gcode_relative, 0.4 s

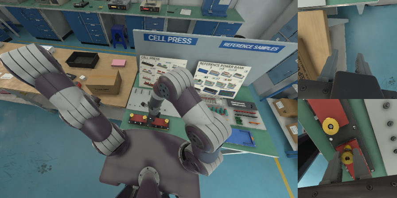R 284 25 917, -1 -1 -100, 97 -26 -1, 25. L 269 410 990, 15 -10 -98, -96 23 -17, 39. Base. Camera 9 13 1639, 52 9 -85, 16 -99 0

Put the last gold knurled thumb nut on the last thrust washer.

T1 G91 G1 X0.0 Y0.1 Z-0.6 A-0.1 B0.1 C-11.8 S37.1
T2 G91 G1 X0.1 Y0.3 Z-0.2
